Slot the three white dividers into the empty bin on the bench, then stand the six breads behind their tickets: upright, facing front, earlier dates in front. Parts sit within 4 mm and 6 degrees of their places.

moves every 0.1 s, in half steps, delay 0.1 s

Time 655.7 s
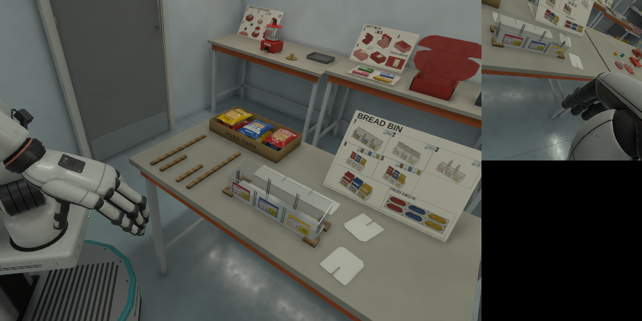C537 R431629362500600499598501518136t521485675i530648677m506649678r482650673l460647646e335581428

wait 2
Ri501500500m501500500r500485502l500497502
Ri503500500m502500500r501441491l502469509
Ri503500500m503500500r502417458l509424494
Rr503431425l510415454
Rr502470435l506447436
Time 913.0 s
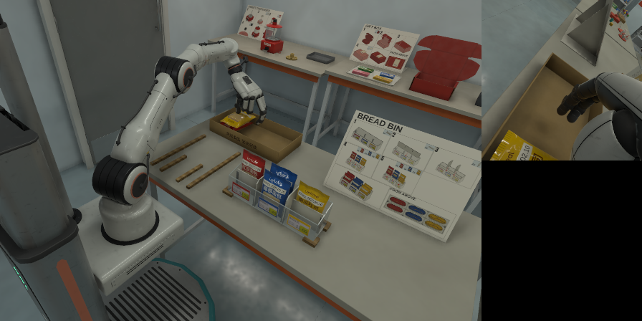C537 R516659556500600500576501436101t522506676i534629678m509629678r486558594l470556584e452590476

R450504539t499497500
R463504530
R480514514
R492528503
R500534498
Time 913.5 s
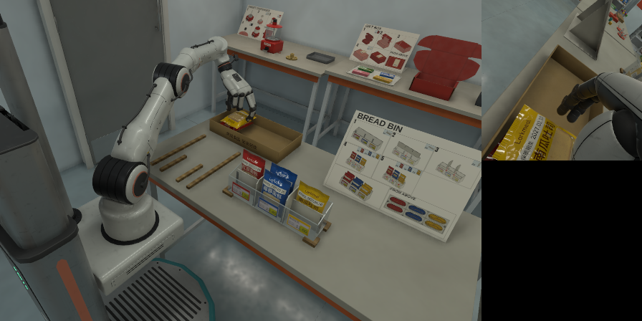C537 R506662564500600500576500436104t521504676i534629678m509629678r486558594l470556584e448597482

R500532496
R500522496
R500512498
hold
hold
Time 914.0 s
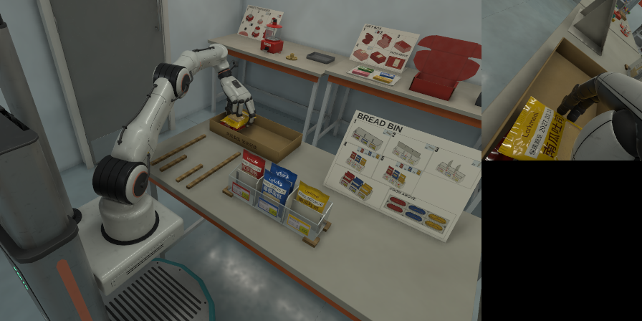C537 R506668564500600500577500436104t521504676i534629678m509629678r486558594l470556584e448598482

hold
Rt500504500i500497500m499497500
Rt500510500i500491500m499492500
Rt500513500i500488500m500488500
Rt500502500i500499500m500499500
Rt501511500i499495500m500495499r500500498l500500499
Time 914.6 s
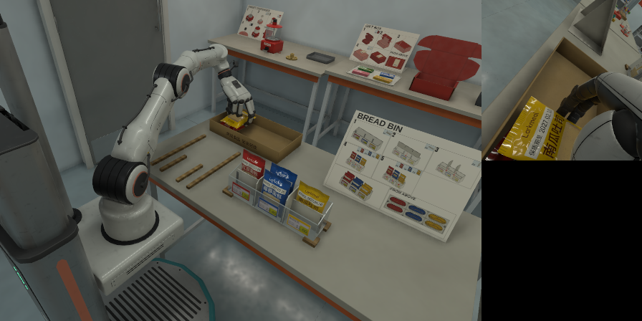C537 R506668564500600500577500436084t521514676i534620678m509620678r486558594l470556584e448598482

Rt501525498i499488500m500488498r500500496l501500496
Rt502539494i499480499m500480497r500500496
Rt502533494i499481498m500482497r500500496l501501496
Rt501521496i499485498m500486498r500500496l501501496
Rt500507499i500490499m500490500r500500496
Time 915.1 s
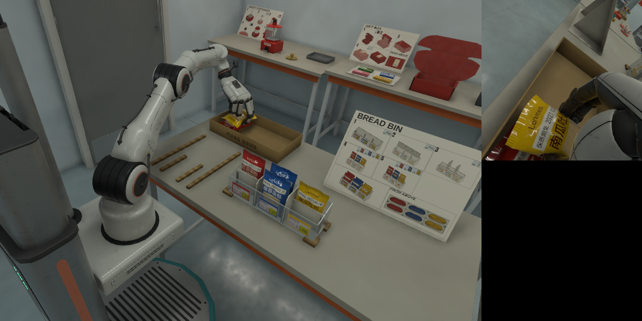C537 R506669564500600500577500436041t523543673i533605677m509605676r486557589l470556580e448598482

Rt499499501i500495500m500495501r500501496l500501497
Rt499495502i501497500m500497501r500501496l500501497
Rt499495502r499501496l500501497
Rt499496501i500498500r499501497l500501497
Rm500499500r499502499l500501499
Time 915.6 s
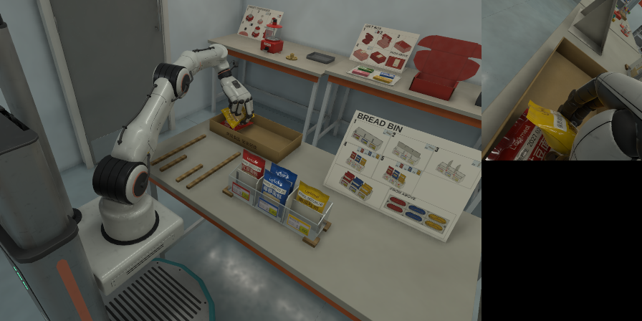C537 R506669564500600500577500436037t522541675i534599677m509599677r486558582l470558574e448598482

Rt500496501i500501501m500501501r500501501l500500501
Rt500485502i501511501m500512501r500499503l501498503
Rt500471502i500524501m500524501r500498509l501498508
Rt500469501i500526500m500526500r500499506l500498505
Rt500475499i500519499m500518499
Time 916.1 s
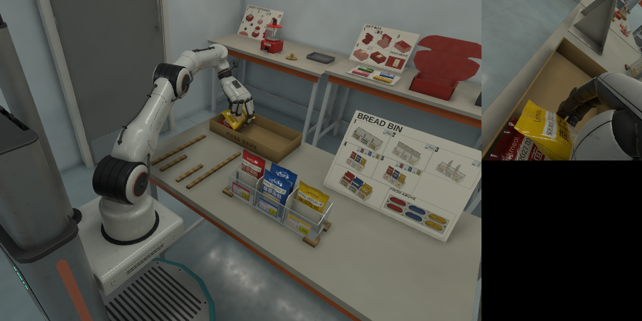C537 R506668564500600500577500436076t522519678i534617679m509617679r486557588l470556579e448598482

Rt500483498i500507499r500500503l500500502
Rt500489498
Rt500499499r500500503l501500502
Rt500505500r500500502l501500502
Rt500506501
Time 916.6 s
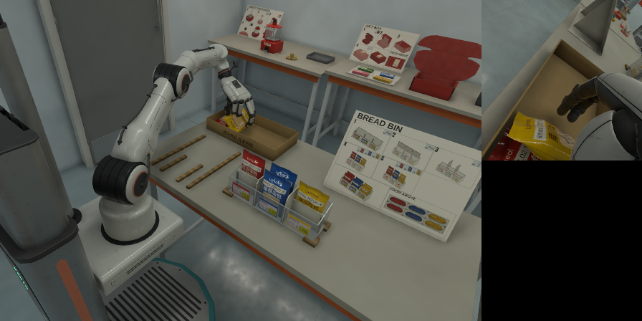C537 R506668564500600500577500436109t521499676i534629678m509630678r486558592l470556583e448598482

Rl500500502
hold
hold
R500474496
R500446498
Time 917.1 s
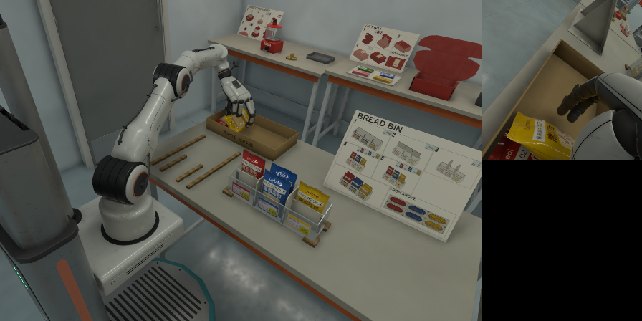C537 R506668564500600500577500436104t521503677i534629678m509630678r486557593l469556585e448598482

R502420500
R502418500
R502446498
hold
hold
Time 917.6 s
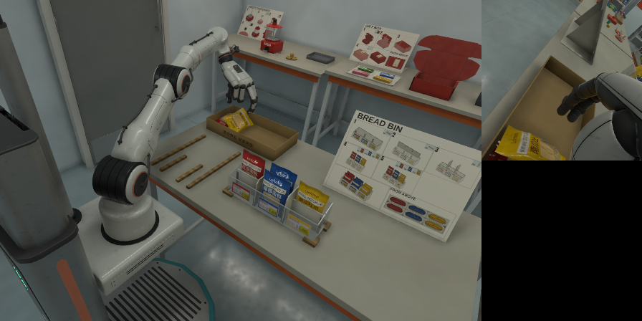C537 R507651564500600500576500436104t521503677i534629678m509630678r486557593l469556585e448598483

hold
R499520514500496500500
R497544530500492500500
R495556524
R501546506
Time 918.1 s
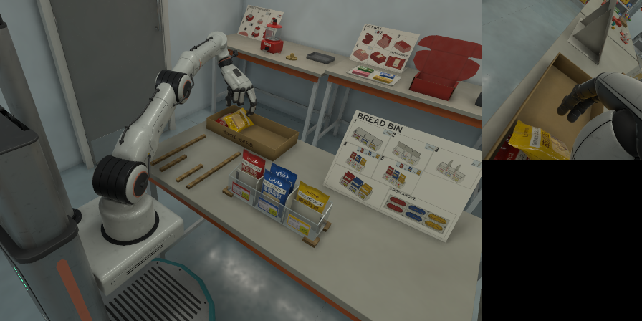C537 R506658568500600499579500438104t521503677i534629678m509630678r486557593l469556585e449604486

R520524486
R538506468502498500500
R547496459
R544496461
R533496471
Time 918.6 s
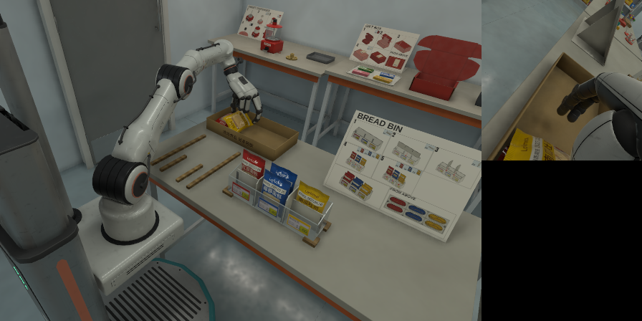C537 R514663563500600500579500439105t521503677i534629678m509630678r486557593l469556585e451598482

R516490484
R502478496
R489470505t500501500
R469480523
R452498535
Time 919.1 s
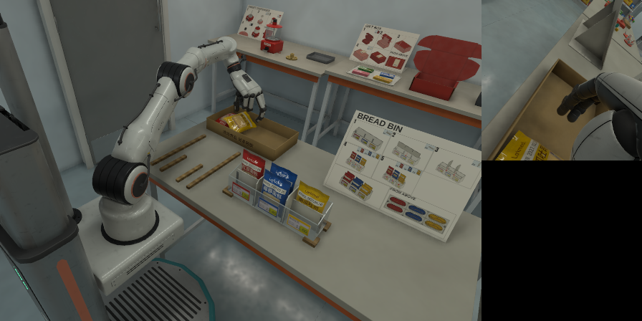C537 R516659562500600500579500439104t522504677i534629678m509630678r486557593l469556585e452595480

R452506537
R463504528
R478514514500500500500
R494528501
R500534498
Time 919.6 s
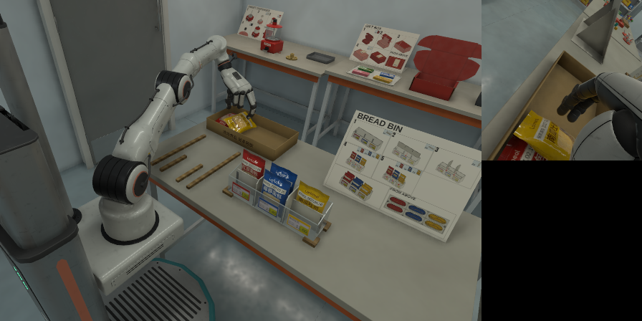C537 R506662569500600500579499439104t522504677i534629678m509630678r486557593l469556585e448605486

R500532498
R500522498
R500512496
hold
hold
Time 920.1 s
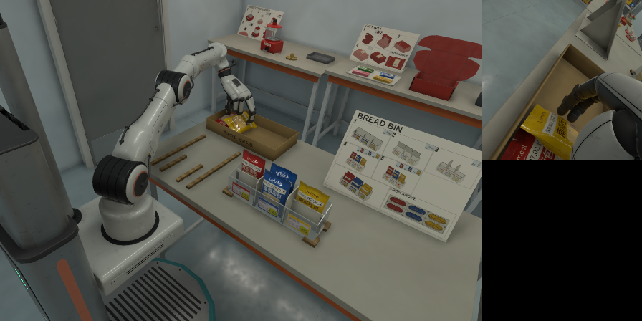C537 R506668569500600500579500439104t522504677i534629678m509630678r486557593l469556585e448604486

hold
hold
R500474498
R500450498
R498436498
R496440498
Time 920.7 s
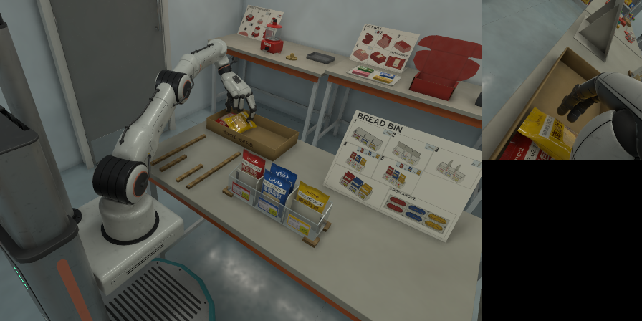C537 R507663569500600500579500439104t522504677i534629678m509630678r486557593l469556585e448604486

R498442498
R498462498
hold
hold
hold
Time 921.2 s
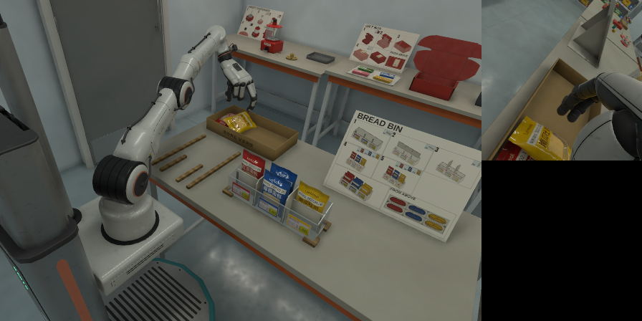C537 R506651570500600500579500439104t522504677i534629678m509630678r486557593l469556585e449611489

hold
hold
R510510481500506500500
R520522466500510500500
R522536462500512500500
R516546467500510500500
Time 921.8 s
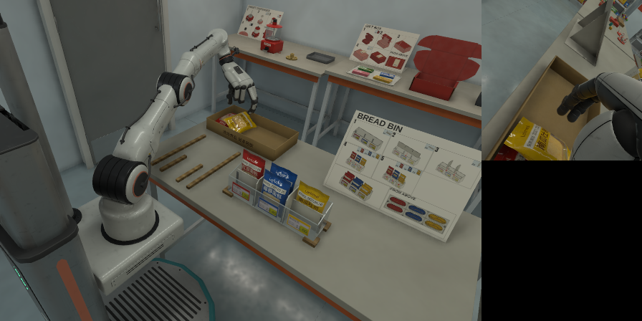C537 R508655566500600500577500436104t522504677i534629678m509630678r486557593l469556585e450604486

R508550481
R503542492
R500532498
R500520498
hold
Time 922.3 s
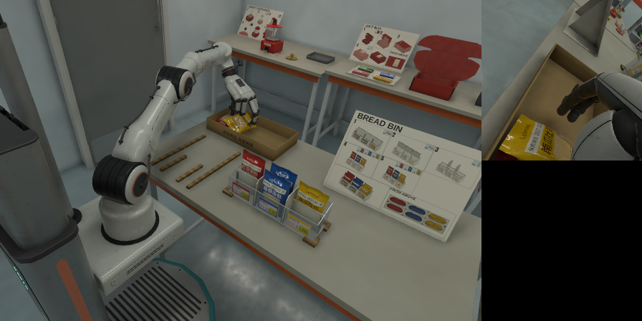C537 R510667562500600499574499433104t522504677i534629678m509630678r486557593l469556585e450600483

R500500496
hold
hold
R500474498
R500448498
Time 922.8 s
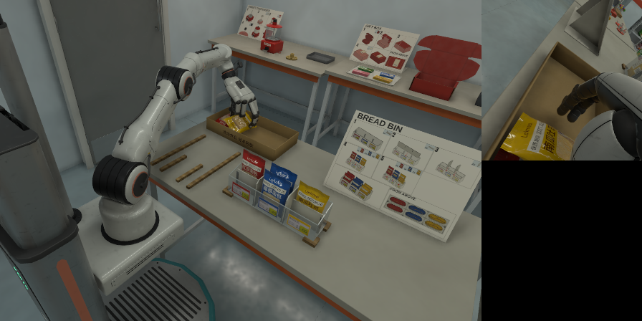C537 R510668562500600499574499433104t522504677i534629678m509630678r486557593l469556585e450600483

R498424500
R496420502
R496446500
hold
hold
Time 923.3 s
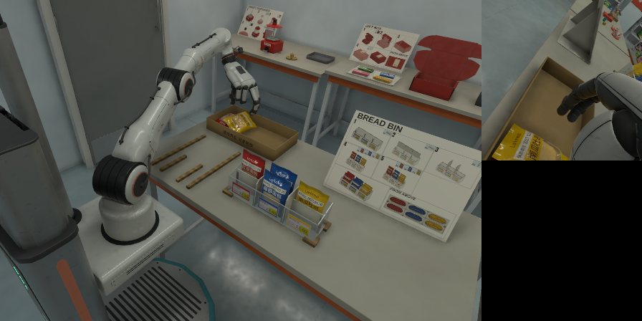C537 R510651563500600500574500433104t522504677i534629678m509630678r486557593l469556585e450602484

hold
R505506490
R510518485502498500500
R514528479502496500500
R516532478502496500500
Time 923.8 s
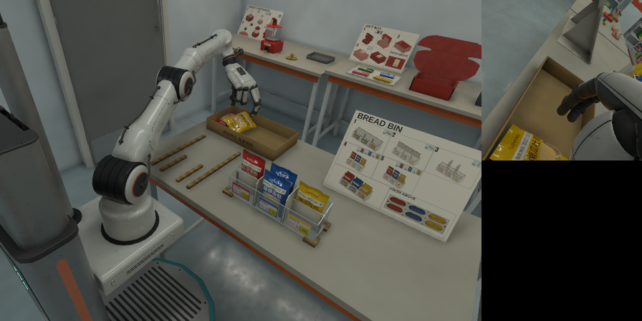C537 R511654562500600500574500433104t522504677i534629678m509630678r486557593l469556585e450599482

R516528482
R512522485
R509518487
R509518489
R511518489
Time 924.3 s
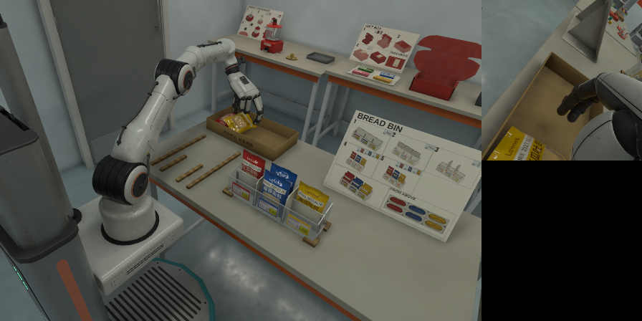C537 R515662558500600500576500435104t522504677i534629678m509630678r486557593l469556585e451593478

R511518489
R511518487
R511516489
R507510493
R505506494
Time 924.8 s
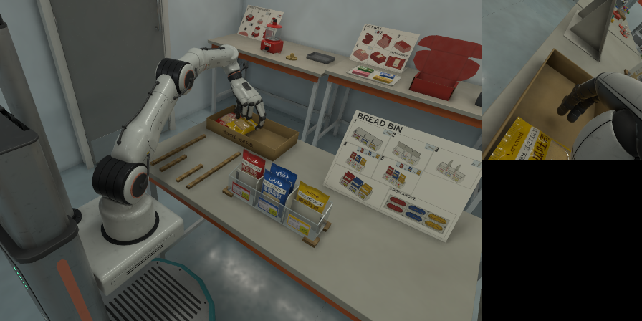C537 R518667556500600500576500435104t522504676i534629678m509630678r486557593l469556585e452592477

hold
hold
hold
hold
hold
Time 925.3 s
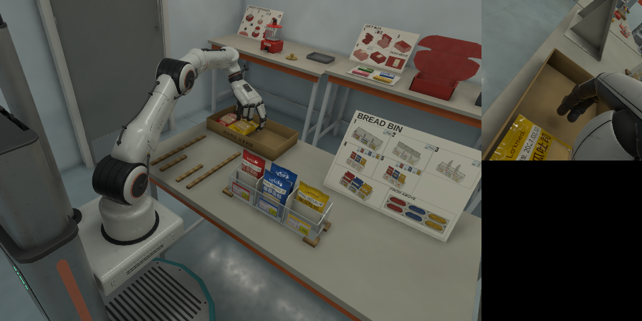C537 R518668555500600500576500435104t522504677i534629678m509630678r486557593l469556585e453592477

R498498498
hold
hold
R500498498
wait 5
R505502494
R511506487
R522508480
